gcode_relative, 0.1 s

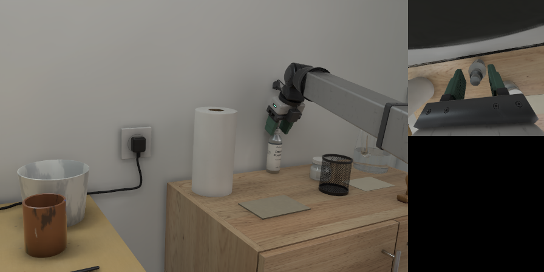R 553 -1080 143, 30 -30 -91, -70 -71 0, 46. Camera 443 178 385, 26 -94 -22, -96 -27 5

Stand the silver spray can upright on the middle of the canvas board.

G91 G1 X0.1 Y0.0 Z0.0
